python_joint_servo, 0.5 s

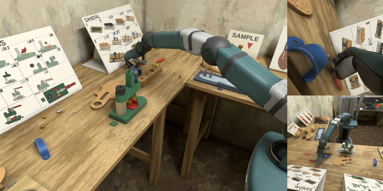R joints 22 65 42 29 -40, 807 -318 19, 7 -45 -89, 99 15 0, 7, tips 16 38 122, 23 60 125, 6 59 124. Torso joints 484. Base. Camera 217 602 554, 41 -73 -55, -86 -51 3
arm.servo_j([0.390, 1.130, 0.734, 0.501, -0.704])
arm.gripper.move(0.007)
arm.move_thumb(0.016, 0.038, 0.122)
arm.move_index(0.023, 0.060, 0.125)
arm.move_middle(0.006, 0.059, 0.124)
torso.move(0.484)
base.move(0.000, 0.000, 0.000)

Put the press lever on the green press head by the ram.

arm.servo_j([0.377, 0.768, 1.146, 0.448, -0.703])
arm.gripper.move(0.000)
arm.move_thumb(0.017, 0.053, 0.117)
arm.move_index(0.022, 0.053, 0.122)
arm.move_middle(0.006, 0.052, 0.121)
